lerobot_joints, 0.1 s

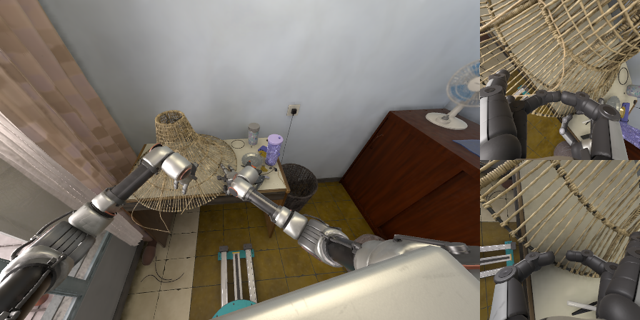R joints 24 10 -41 83 23 -54 44, 669 -65 21, 51 41 -76, 86 -20 47, 15, tips 0 -17 128, 23 102 130, 0 16 131, -23 102 130. L joints 50 22 -56 88 -152 80 6, 665 92 143, 55 -2 -84, 60 -69 41, 0, tips 0 10 128, 23 -84 142, 0 -4 130, -23 -84 142. Torso joints 768. Base. Head -14 45. Camera 128 -19 740, 69 -17 -71, -24 -97 0
{"right_j1.pos": 24.2, "right_j2.pos": 10.3, "right_j3.pos": -41.4, "right_j4.pos": 82.8, "right_j5.pos": 23.3, "right_j6.pos": -54.2, "right_j7.pos": 44.0, "right_grip.pos": 12, "right_thumb_x.pos": 0.0, "right_thumb_y.pos": -16.9, "right_thumb_z.pos": 128.5, "right_index_x.pos": 23.0, "right_index_y.pos": 102.0, "right_index_z.pos": 129.6, "right_middle_x.pos": 0.0, "right_middle_y.pos": 16.0, "right_middle_z.pos": 130.5, "right_ring_x.pos": -23.0, "right_ring_y.pos": 102.0, "right_ring_z.pos": 129.6, "left_j1.pos": 50.3, "left_j2.pos": 21.9, "left_j3.pos": -56.1, "left_j4.pos": 88.3, "left_j5.pos": -152.5, "left_j6.pos": 80.0, "left_j7.pos": 6.3, "left_grip.pos": 0, "left_thumb_x.pos": 0.0, "left_thumb_y.pos": 9.8, "left_thumb_z.pos": 128.4, "left_index_x.pos": 23.0, "left_index_y.pos": -83.5, "left_index_z.pos": 142.4, "left_middle_x.pos": 0.0, "left_middle_y.pos": -4.2, "left_middle_z.pos": 130.1, "left_ring_x.pos": -23.0, "left_ring_y.pos": -83.6, "left_ring_z.pos": 142.4, "t1.pos": 767.8, "forward.pos": 0.0, "left.pos": 0.0, "turn_left.pos": 0.0, "pan.pos": -14.0, "tilt.pos": 44.9}

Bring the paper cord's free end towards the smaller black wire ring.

{"right_j1.pos": 24.2, "right_j2.pos": 10.3, "right_j3.pos": -41.4, "right_j4.pos": 82.7, "right_j5.pos": 23.3, "right_j6.pos": -54.0, "right_j7.pos": 43.9, "right_grip.pos": 13, "right_thumb_x.pos": 0.0, "right_thumb_y.pos": -18.9, "right_thumb_z.pos": 130.4, "right_index_x.pos": 23.0, "right_index_y.pos": 102.2, "right_index_z.pos": 129.5, "right_middle_x.pos": 0.0, "right_middle_y.pos": 16.0, "right_middle_z.pos": 130.7, "right_ring_x.pos": -23.0, "right_ring_y.pos": 102.2, "right_ring_z.pos": 129.5, "left_j1.pos": 51.9, "left_j2.pos": 21.8, "left_j3.pos": -59.6, "left_j4.pos": 86.3, "left_j5.pos": -156.3, "left_j6.pos": 77.7, "left_j7.pos": 9.8, "left_grip.pos": 8, "left_thumb_x.pos": 0.0, "left_thumb_y.pos": 15.8, "left_thumb_z.pos": 129.4, "left_index_x.pos": 23.0, "left_index_y.pos": -101.5, "left_index_z.pos": 129.4, "left_middle_x.pos": 0.0, "left_middle_y.pos": -14.2, "left_middle_z.pos": 131.1, "left_ring_x.pos": -23.0, "left_ring_y.pos": -96.6, "left_ring_z.pos": 133.4, "t1.pos": 767.4, "forward.pos": -0.2, "left.pos": 0.0, "turn_left.pos": 0.0, "pan.pos": -13.9, "tilt.pos": 44.9}
